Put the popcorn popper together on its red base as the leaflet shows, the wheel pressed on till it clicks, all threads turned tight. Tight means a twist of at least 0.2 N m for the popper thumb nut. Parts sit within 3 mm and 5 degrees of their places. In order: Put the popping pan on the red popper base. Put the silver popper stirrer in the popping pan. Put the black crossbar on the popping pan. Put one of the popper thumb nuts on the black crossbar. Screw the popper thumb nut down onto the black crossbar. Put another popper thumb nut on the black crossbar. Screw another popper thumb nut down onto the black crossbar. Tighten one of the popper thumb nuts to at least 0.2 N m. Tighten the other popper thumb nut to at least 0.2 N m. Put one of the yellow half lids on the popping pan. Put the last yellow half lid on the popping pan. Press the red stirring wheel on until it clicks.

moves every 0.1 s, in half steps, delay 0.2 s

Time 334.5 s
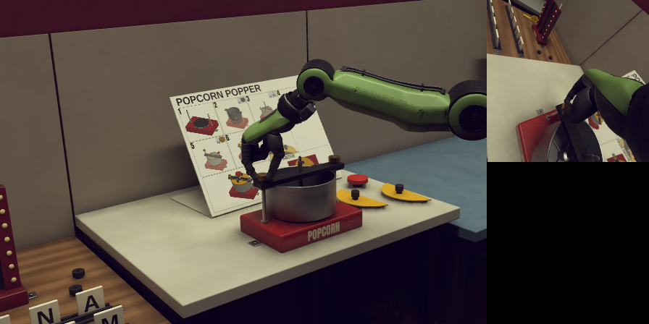C516 R504593551498600509404496527006t516532624i517560625m507545563r490544556e599560530

hold
hold
R511500536496512501500
R511500536491520504500
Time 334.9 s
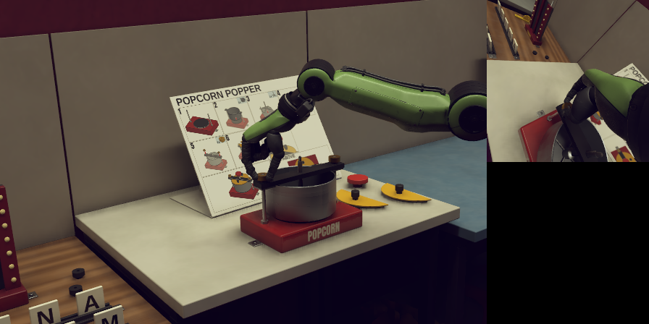C516 R504593551497600506406495533006t515532624i518560625m507545563r490544556e599560530

R512500538487524505500
R514500537489522504500
R514500537493516503500
hold
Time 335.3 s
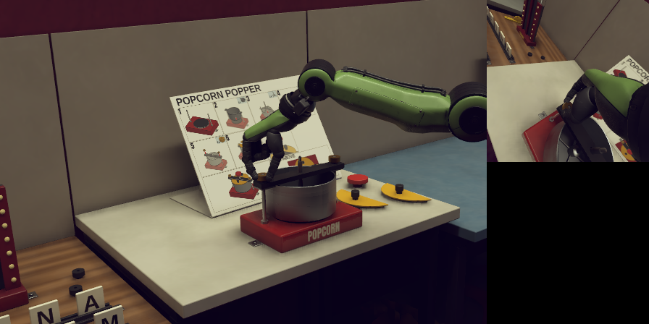C516 R504593551495600499410496543006t513532623i518560625m507545563r490544556e600561530

hold
R507500525500500500500t506531487i504469484
R503500514502498499500t502511497i501489496
R503500514500498500500t501500500i500501500
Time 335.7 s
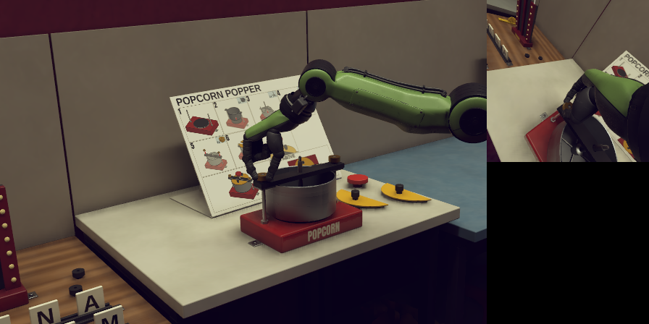C516 R504593550494600497411496546005t512531623i518559625m507545563r490544556e600561531

R505500513t501499499i500503500
R504500509t499498499i499503500
R501500504t499498499i500502499
R499500496t501490500i499511500m500499505r500498504
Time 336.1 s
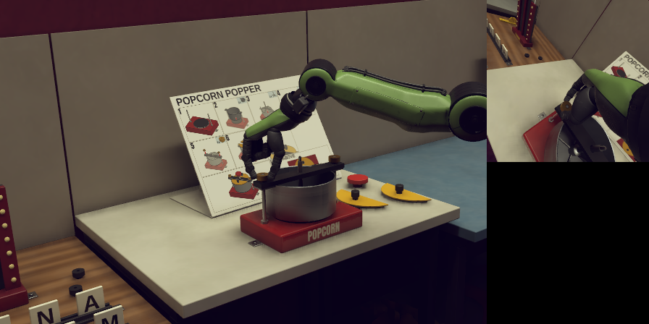C516 R504593553494600497411496545012t513528624i518564625m507545563r490544556e600561531

Rt502489500i498513500m500500506r500497506
R499500496t502494501i497507501m500500506r500497507
Ri498501500m500500506r500499505
Rm500499505r500500504
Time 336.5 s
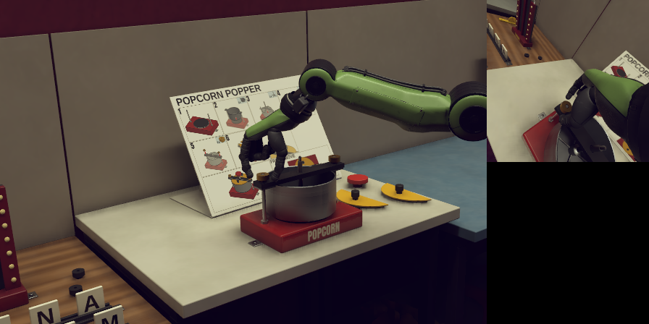C516 R504593552494600497411496545026t514518623i517575625m507544568r490541561e600561531

R502500499t501501500
R503500501
hold
R501494502
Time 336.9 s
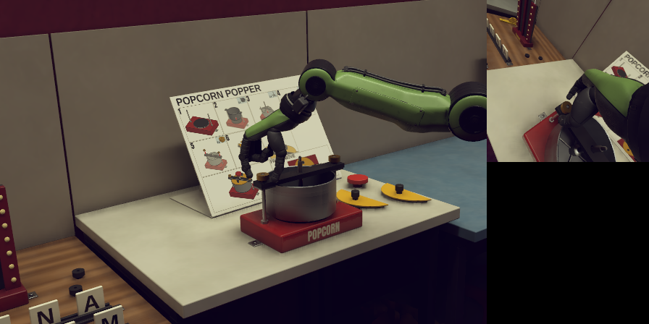C516 R504593552494600497411496545025t515519624i515574625m507543574r490540566e600561531

R500474500
R499450498
R499440498
R500444500
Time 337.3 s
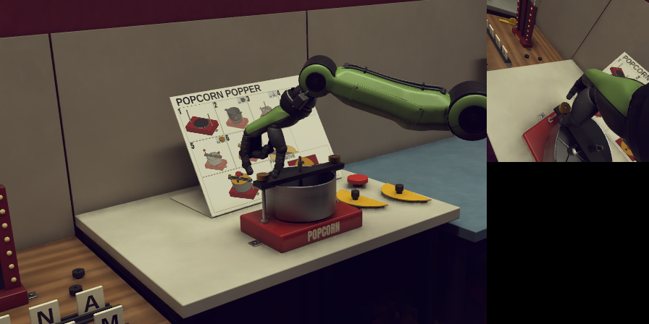C516 R504588552494600497411496545025t515519624i515574625m507543574r490540566e599560531

R500464500502498499500
hold
R500500500500500500500
hold
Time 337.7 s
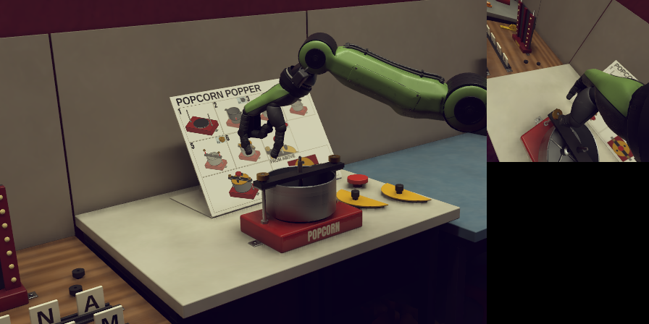C516 R504580552494600498410495544025t515519624i515574625m507543574r490540566e598557531

hold
Rt500497501i500505501m499500505
Rt500488502i502515502m499505523
Rt500477501i504523501m498528544
Rt500474498i506524498m499552543
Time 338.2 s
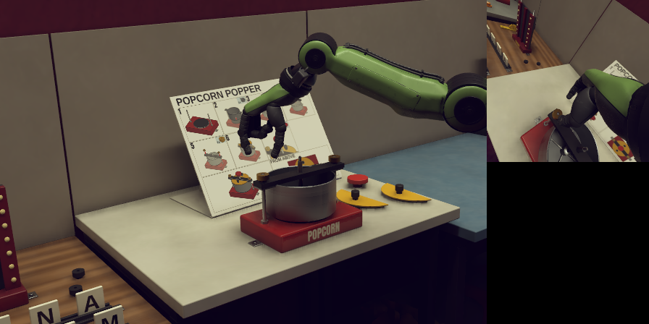C516 R504580552494600497411495545028t515517625i515578626m506543577r490540566e598557531

Rt500482497i507516497m498550525
Rm503536506
Rm502517500
hold
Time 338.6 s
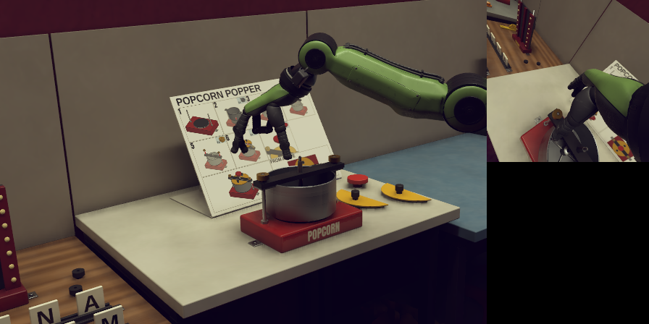C516 R504580552494600497411495545095t515490624i523605625m504595626r490540566e598557531

R500496500t500503501i500496501m501495500
R501474502t500511501i500488501m500488500
R504450505t500511501i500488501m500488500
R516430515503502497500t500512500i500492499m500488500
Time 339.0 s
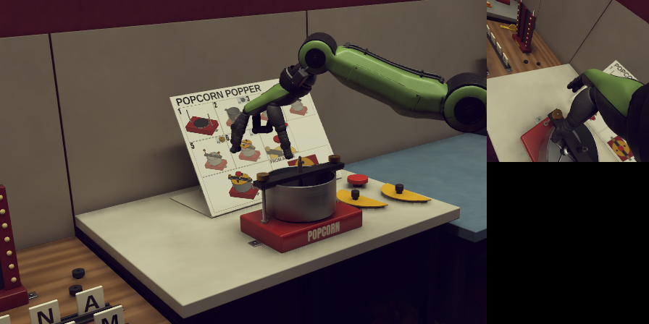C516 R504578552494600497411495545091t515493624i524599626m506599625r490540566e598556531

R531422527505502496500t500510500i500492499m500488500
R548432544509504495500t500512500i500490500m500488500
R564456557510506492500t500512500i500489500m500488500
R574484566513506489500t500511500i500489500m500495500
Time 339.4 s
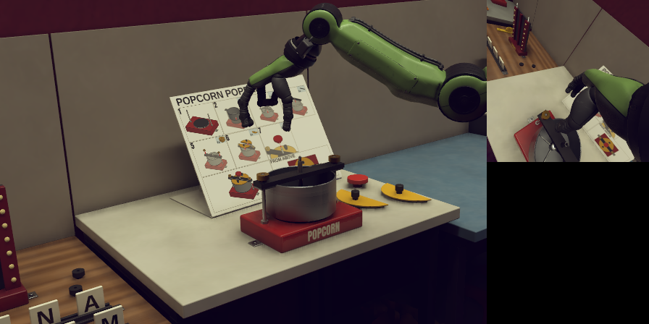C516 R508565556495600500411495546066t515506625i524588625m506585625r490540566e597553534

R577506569515506488500t500503500i500495500m500496500
R578526567517506487500t500502500i500496500m500498500
R579536562519504487500t500502499m500497499
R577544557520502486500t501514498i499492499m500492498r500500498
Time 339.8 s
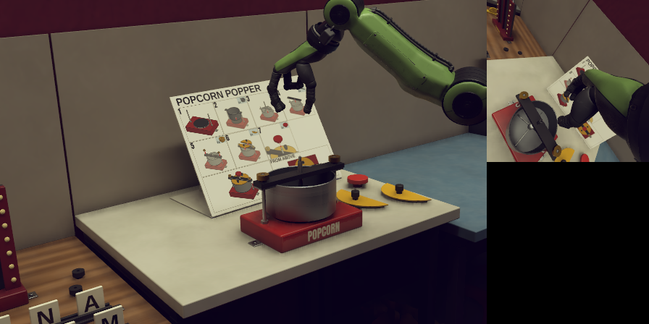C516 R524563570502599510413497550046t515516625i524577626m506577625r490540566e602556542

R573550554522500485500t500503500i500498500m500498500r501500500
R572560550522496485500t500498501i500502500m500502501r500500501
R569566547522494485500
R561574543523490487500
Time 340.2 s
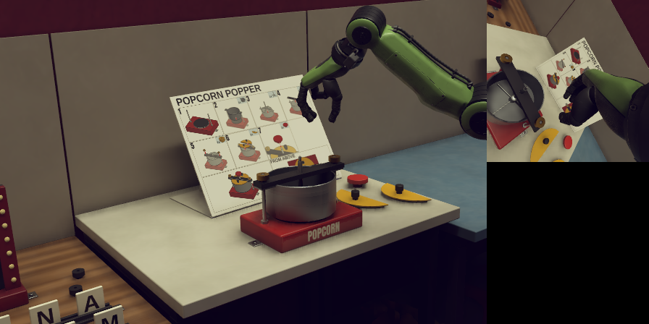C516 R541574584513595527413497549036t515522624i523573625m506573625r490540566e618568553

R555582539523488487500
R546592532519484487500
R535596525517482489500
R523598517512480491500
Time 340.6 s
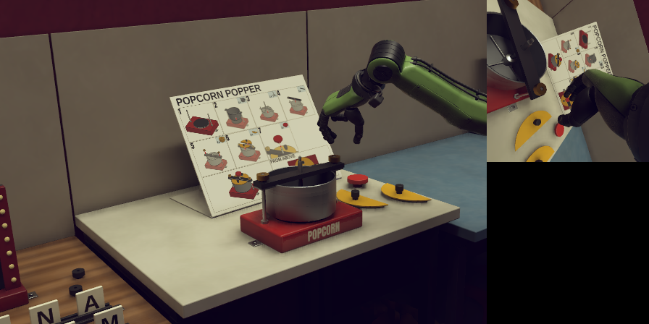C516 R552588592518589542409498542041t515519625i524575625m506575625r490540566e630575557

R515594511507482495500
R508580505503486497500
R505562502502490499500
R502534499500494500500
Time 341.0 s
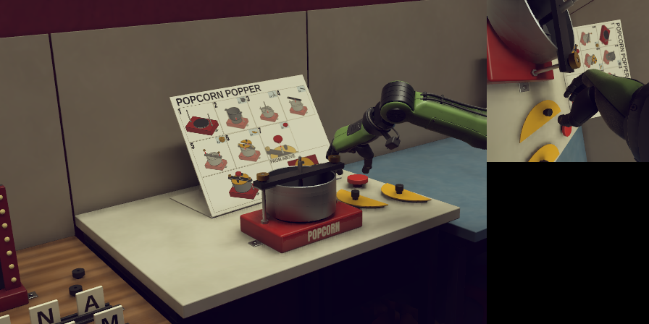C516 R557608596516585551405500530041t515519625i524575625m506575625r490540566e643581559

hold
hold
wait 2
R501514508
R504528516
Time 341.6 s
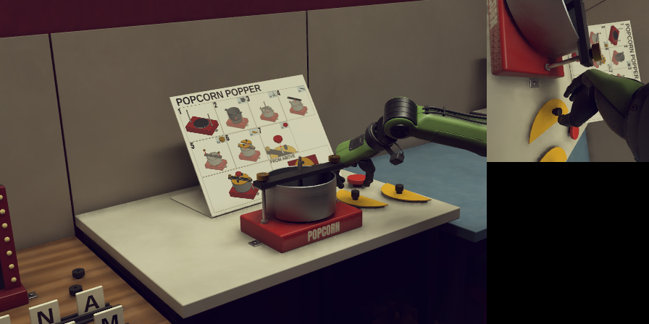C516 R557614596515584552404500527041t515519625i524575625m506575625r490540566e646583558

R507532519
R506526517
R506522515
R502518512
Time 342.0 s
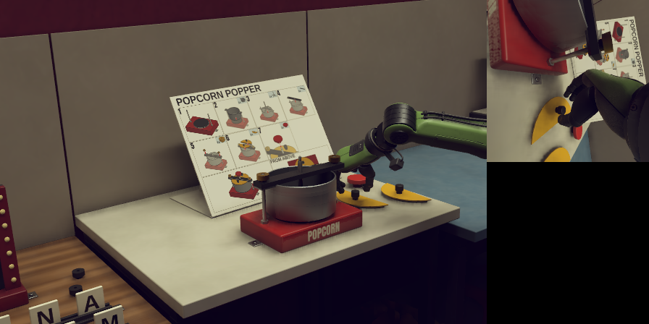C516 R558619599515584551404501527041t515519625i524575625m506575625r490540566e646583558

R503512507500500500500
hold
hold
Rt500506500i500495500m500495500
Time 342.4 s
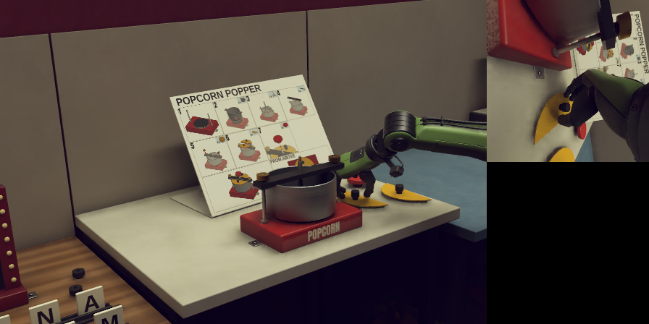C516 R558622601515584552404500527041t515519625i523575625m506575625r490540566e647583558

hold
Rt500506500m500495500
Rt500506500i501495500m500495500
Rt500505500i501495500m500495500
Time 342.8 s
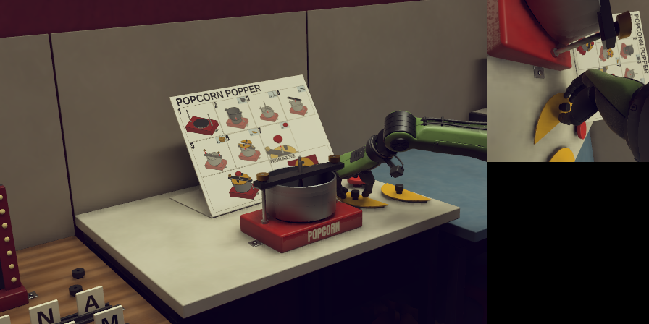C516 R558622601515584552404500527032t515524625i523572625m506571625r490540566e647583558

Rt500505500i500495500m500495500
Rt500505500i500495500m500495500
Rt500500499i500495500m500495500
Ri500495500m500495500
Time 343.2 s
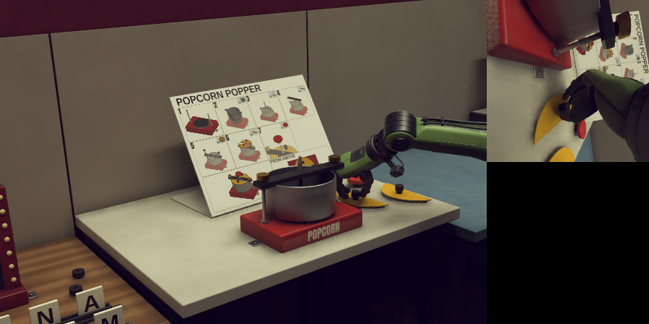C516 R559622601515584552404500527021t515529625i523566626m506564626r490540566e647583558

Ri500494500m500494500
Ri500494500m500494500
Ri500494500m500497500
Ri500494500m500500499
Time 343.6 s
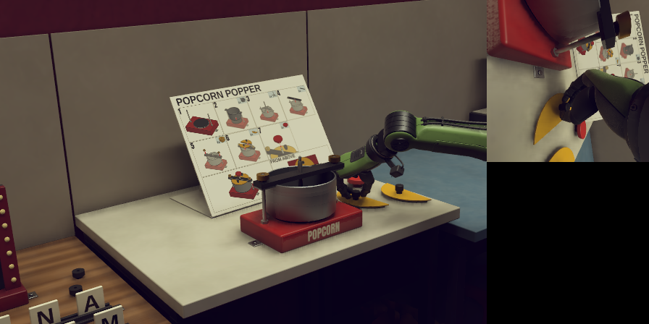C516 R558622601515584552404500527016t515528624i523560626m506558626r490540566e647583558

Rt500503500i500499500m500498499
Rt500508498i500498498m500495498r500500499
Rt501512497i499497498m500494498r500500497
Rt501513497i499495498m500494498
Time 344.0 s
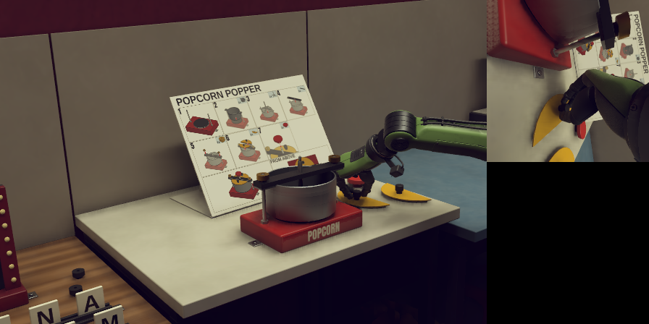C516 R558622601515584552404500527015t515527625i523557626m506557625r490540566e647583558

Rr500500497
Rm499494497r500500497
hold
Rr500500497
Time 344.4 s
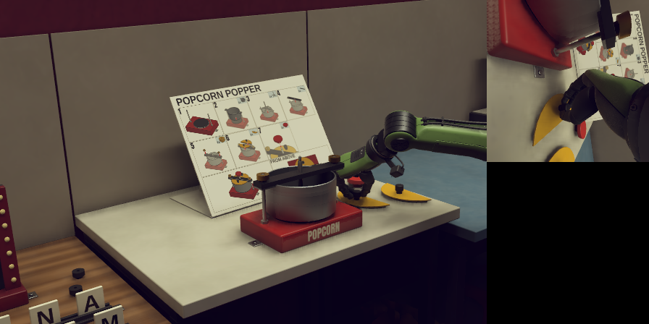C516 R559622601515584552404500527013t515528624i523557625m506556626r490541562e647583558

R498496501500502500500
R498484501500504500500r500501497
R498470501500506500500t501510498i499496499m500495498r500501497
R498458501501506502500t500508498i500497499m500496498
R513452500500512500500r500501499
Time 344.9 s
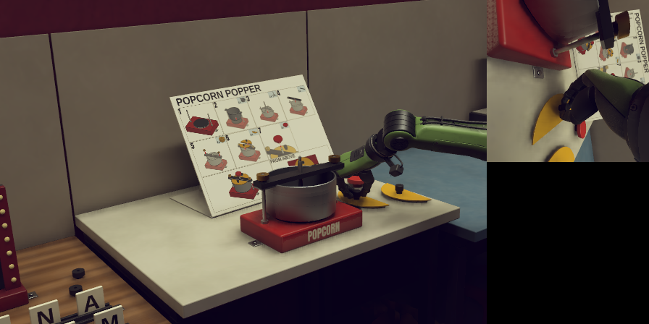C516 R558621601516585551404501529013t515528624i523557625m506556625r490541558e646583558

R532450501499520498500t500509498i499496499m500495498
R558458502499528498500t500511497i499495498r500501499
R580472502499532498500t500512497m500494497r500501499
R589482499499534498500
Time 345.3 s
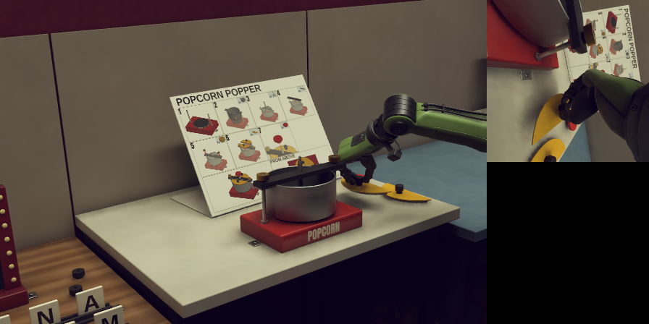C516 R561612601520585549407501537014t515528624i524557626m506556625r490542557e647581561

R588484495502534499500
R578484492502532499500
R561484492502526499500
R539488496502516499500
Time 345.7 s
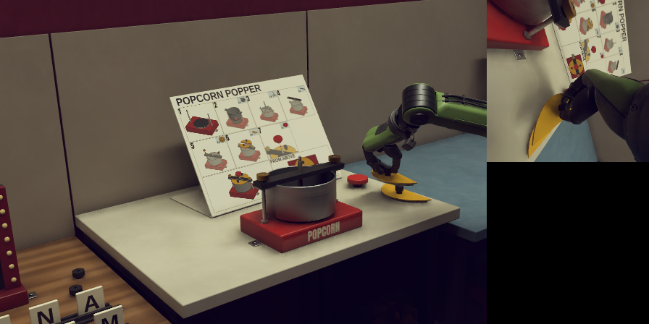C516 R581607601532584543420501559013t515528624i524557625m507556625r490543556e659577568

R518494497
R506498500500502500500
hold
hold
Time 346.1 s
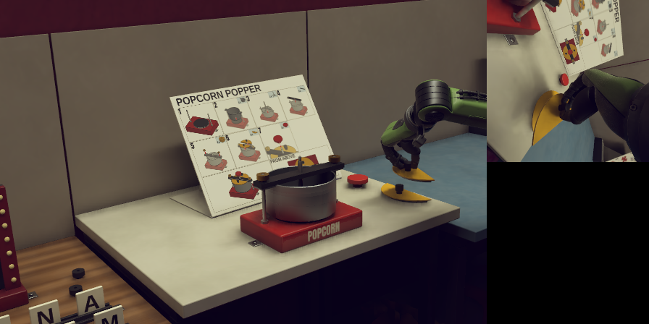C516 R588605600536584541426500567013t515528624i524557625m507556625r490543556e662576570

R500496500
R499486498e497488499
R499472498e500472500
R500458500e500458500
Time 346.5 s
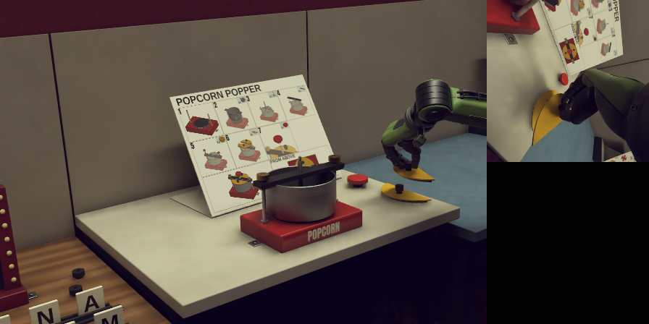C516 R588605600536584541426500567013t515528624i524557625m507556625r490543556e662576570

R502450499e498454501
R500440500e497450503
R500442500e497452503
R500448500e498452501
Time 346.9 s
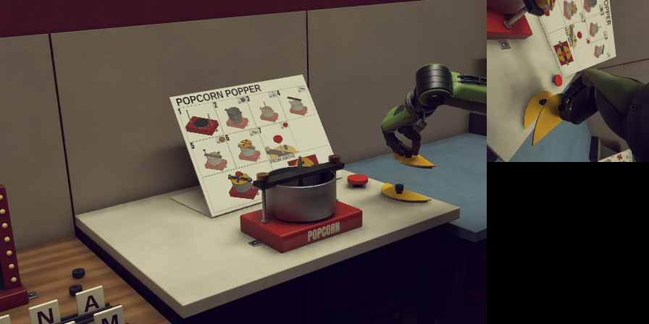C516 R588594600536584541426499567013t515528624i524557625m507556625r490543556e661565570

R502452499e500454500
R502450499e500454500
R503452501e500454500
R501452502e500454500
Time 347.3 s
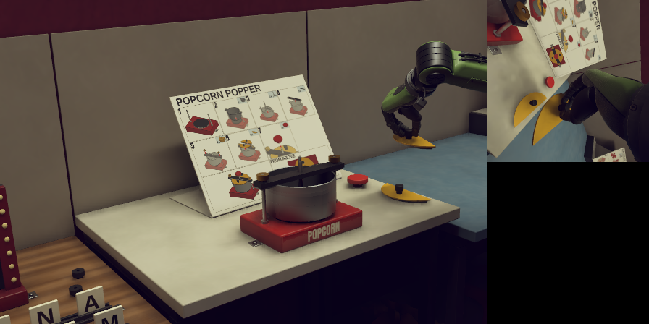C516 R588585600537584541426499567013t515528624i524557625m507556625r490543556e661558570

R500452500e500454500
R500454500e500454500
R502462499t501512497e504456499
R502476499e504468499
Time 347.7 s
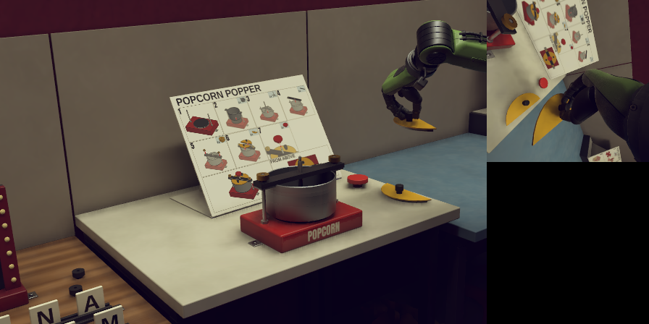C516 R588573600536584541426499567013t515528624i524557625m507556625r490543556e661545570

hold
hold
hold
hold
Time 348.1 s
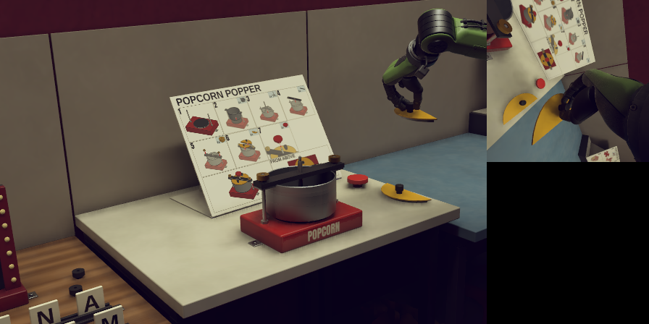C516 R588571600536584540426500567013t516528624i524557625m507556625r490543556e662541570

hold
hold
B502500507
B505500518
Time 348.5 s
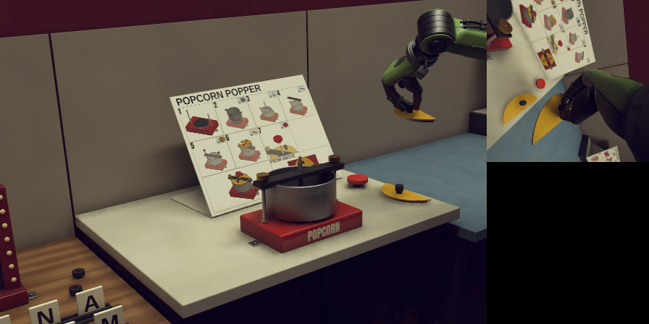C516 R588571600536584540426500567013t516528624i524557625m507556625r490543556e662541570

B509500533
R495500498 B512500545
B515501556
R497498497 B517501564
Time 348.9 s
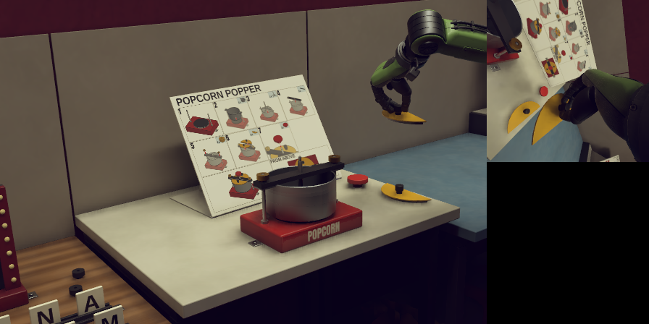C516 R574571592533584543421500561013t516528624i524557625m507556625r490543556e650541568

B519501571
R499498496 B520501575
B521502579
B521502580
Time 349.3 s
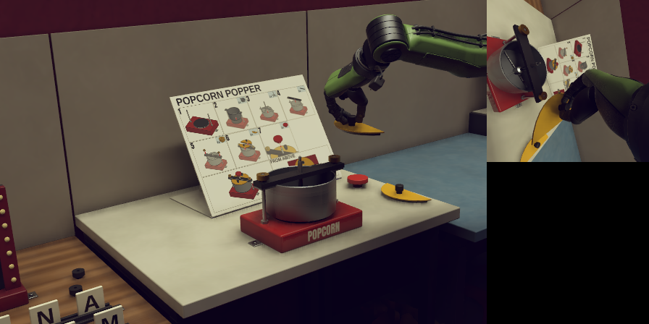C516 R543570566523584549410500544013t516528624i524557625m507556625r490543556e622541558

B521502578
B520502574
B519501568
B516501560
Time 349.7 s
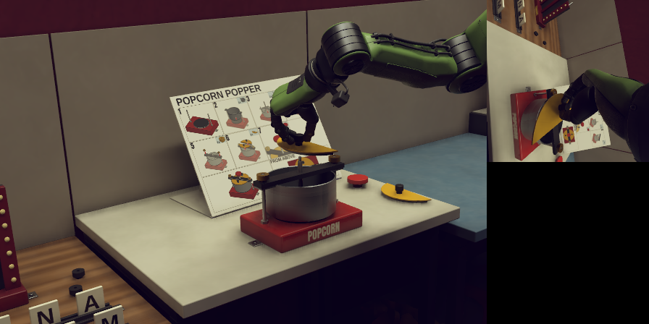C516 R515571530512584553402500522013t516528624i524557625m507556625r490543556e594541540

B514501551
R503498501 B511501541
B508501528
B504500516
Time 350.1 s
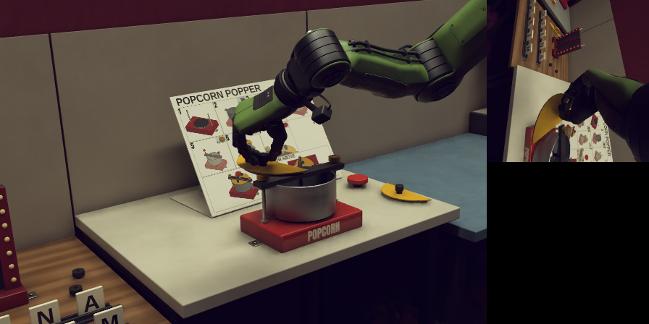C516 R502570505504584554400500508013t516528624i524557625m507556625r490543556e580541528

R502500506 B504500505
B511500500
B523500499
R495502493 B536500499
